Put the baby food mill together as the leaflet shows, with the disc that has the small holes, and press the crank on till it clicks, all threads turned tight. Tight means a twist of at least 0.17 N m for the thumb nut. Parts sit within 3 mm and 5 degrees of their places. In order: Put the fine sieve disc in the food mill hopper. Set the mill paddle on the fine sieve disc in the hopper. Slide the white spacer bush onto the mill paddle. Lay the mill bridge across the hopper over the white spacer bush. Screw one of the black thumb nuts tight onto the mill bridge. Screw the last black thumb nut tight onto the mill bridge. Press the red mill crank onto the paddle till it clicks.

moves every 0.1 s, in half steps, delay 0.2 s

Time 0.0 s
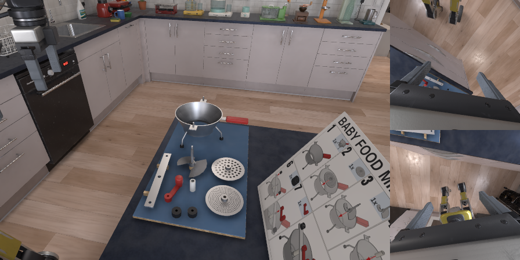C534 R415556326500600500519500402110e401515256 L408561394500600500481500598110e353518439

hold
B504500495
B513500482
B525499466
R506502498 B536498451
L505502496 B544498441
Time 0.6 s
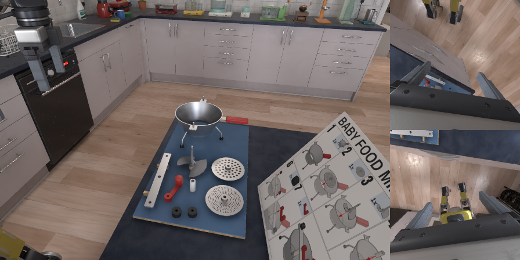C534 R418556323500600500515500401110e402515255 L413560392500600500485500599110e357518439

L503500497 B548498435
B548497435
R499500498 B545497439
B538498449
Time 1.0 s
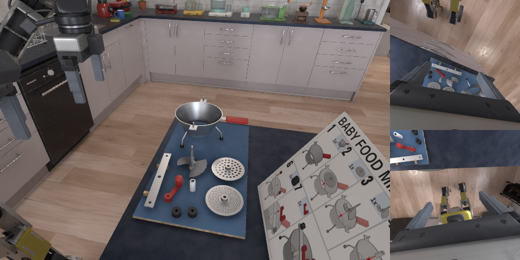C534 R435556309500600500497500400110e406515246 L443561377500600500503500600110e394518434

B527499462
B515499479
R497498503 L495498504
hold
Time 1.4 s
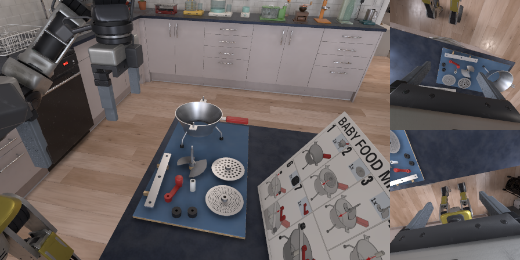C534 R446556296500600500483500401110e408515236 L464561362499600500517500599110e426518425

R499500502
hold
hold
R500500500
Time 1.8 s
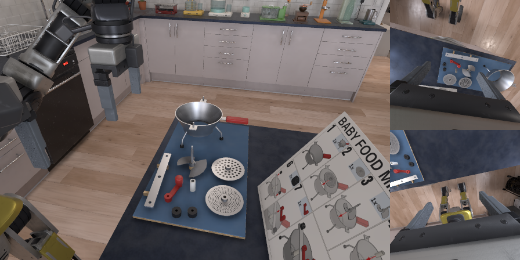C534 R446556296500600500483500402110e408515236 L463560362500600500517500598110e428518424

hold
hold
L522518498500510500460
L546536493500522500460
L562552491500534500460
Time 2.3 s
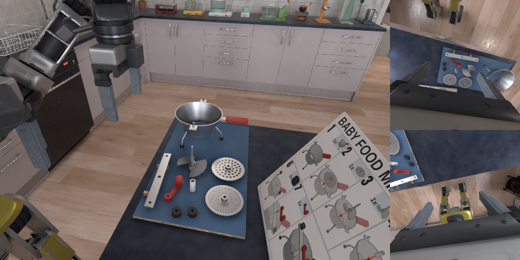C534 R446556296500600500483500402110e409515236 L464561362500600500517500598110e428518424

L572560490500544500460
L576564491500552500468e547528475
L576564491499560498500e544530473
L574564490499564498500e544536473
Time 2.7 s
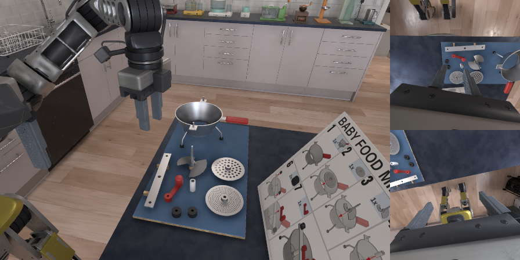C534 R446556296500600500483500402110e409515236 L478573361499600500545500589036e437523421

L574566490499566498500e545540469
L574566490499568498500e543540467
L574566490499568498500
L572568490499564498500
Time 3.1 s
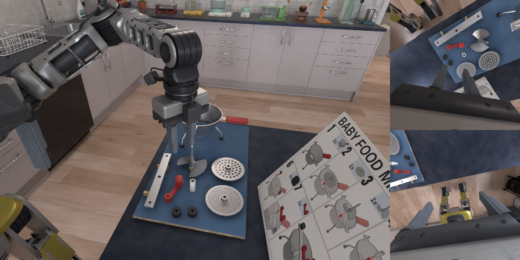C534 R446556296500600500483500402110e409515236 L493585359499600500578501563036e447531415

L570570491499562498500
L568572491499558498500
L564572493501550498500e530546452
L548564493499536498500e522538461
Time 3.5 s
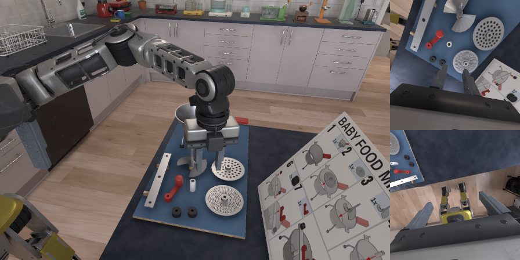C534 R446556296500600500483500402110e409515236 L510602357499600500599501513036e456542406

L530552496499524498500
L516532498499514498500
L508514498
hold
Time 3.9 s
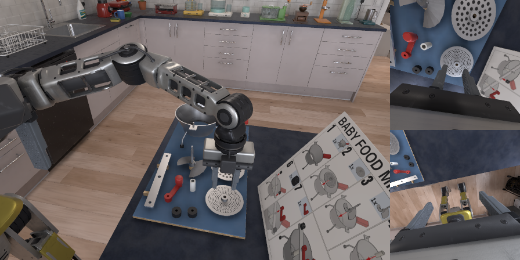C534 R446556296500600500483500402110e409515236 L519614356500600500599500490036e461551398

L500500500500500500500
L500500500
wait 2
L502514499
L502530499
L502536499
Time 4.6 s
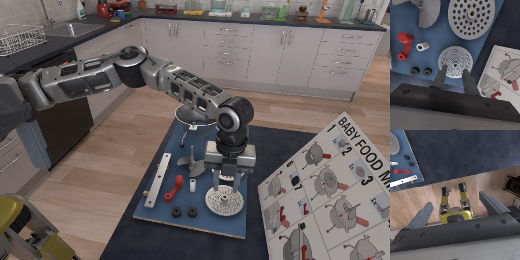C534 R446556296500600500483500402110e409515236 L520616356500600500599500487036e462552397

L500532500
L500526500
L500520500
hold
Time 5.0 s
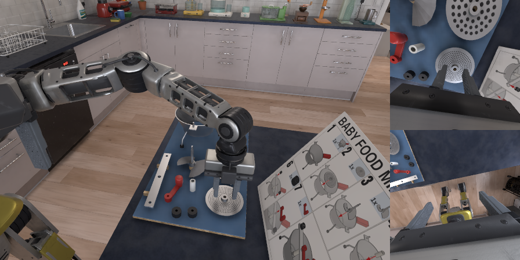C534 R446556296500600500483500402110e409515236 L520623356500600500599500487036e462556397

hold
L500500500
hold
L500500500500500500464
hold
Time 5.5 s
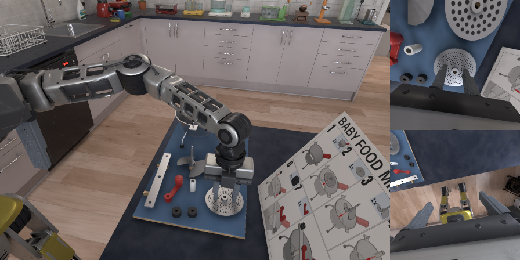C534 R446556296500600500483500402110e409515236 L520625356500600500599500487036e463557397

hold
hold
L500498500
L500486500
L499470502
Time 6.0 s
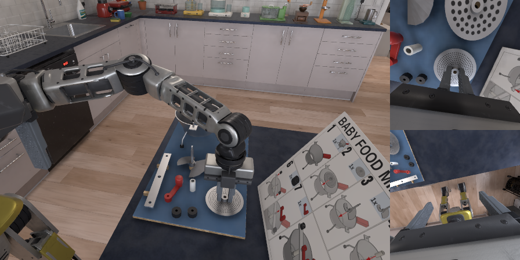C534 R446556296500600500483500402110e409515236 L520626356500600500599500487017e463557397

L497454518e492470515
L493442535
L488438555
L485440573
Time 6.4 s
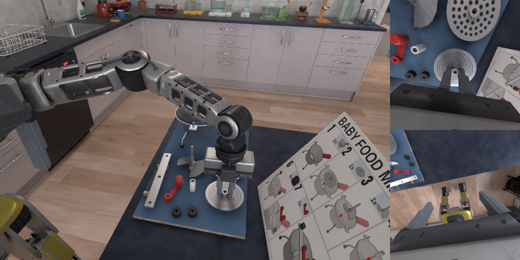C534 R446556296500600500483500402110e409515236 L520620357500600500599500487017e462554399

L481444582
L480448584e467474561
L482452584
L480456586
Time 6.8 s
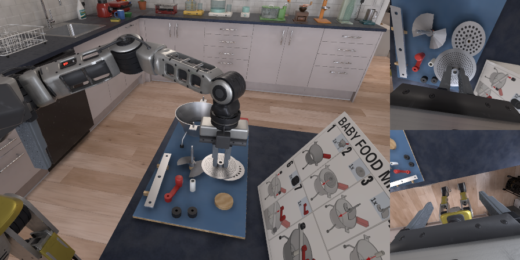C534 R446556296500600500483500402110e409515236 L517607372500600500599500487017e456548411

L481462590
L480464593
L480468593e461492546
L480474593
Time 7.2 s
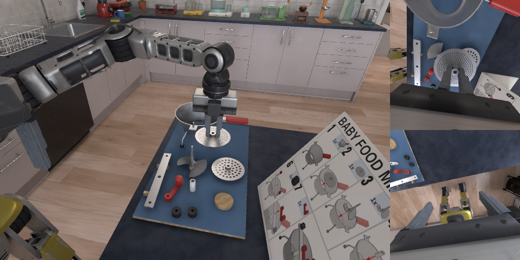C534 R446556296500600500483500402110e409515236 L512597391500600499599500487017e448545424

L479482595
L479492595
L480512593
L484532583
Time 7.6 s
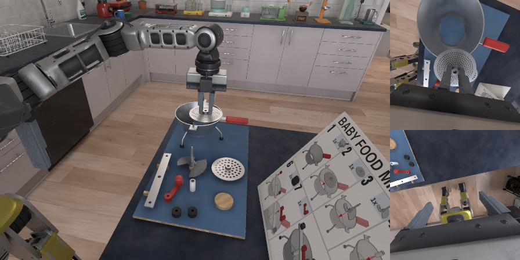C534 R446556296500600500483500402110e409515236 L507591412500600499599500487017e439545434

L489546557
L493548529
L498534509e493506506
L499516502
